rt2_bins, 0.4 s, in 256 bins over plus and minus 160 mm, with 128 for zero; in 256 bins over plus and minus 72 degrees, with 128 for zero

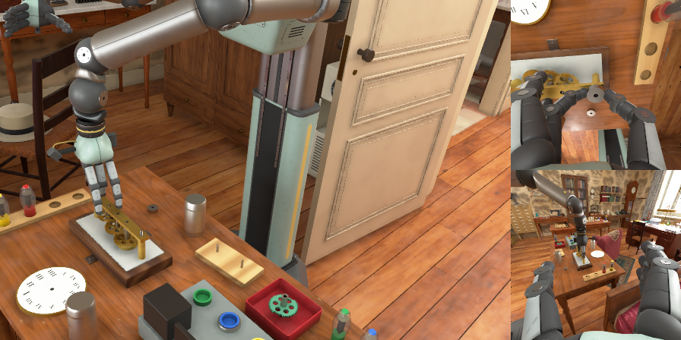R 536 -347 357, 41 91 -7, 91 -40 8, 126, tips 0 -75 145, 23 74 147, 0 74 147, -23 74 147. L 629 84 116, 0 -1 -100, -15 -99 1, 21, tips 0 20 144, 23 -78 145, 0 -19 146, -23 -77 145. Base. Camera 1090 978 791, -64 -57 -52, -71 70 10

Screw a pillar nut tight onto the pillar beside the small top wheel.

0 128 128 128 128 128 128 0 128 128 128 128 128 128 128 128 128 128 128 128 128 129 128 127 128 63 241 128 138 132 128 128 128 128 114 135 128 128 128 128 128 128
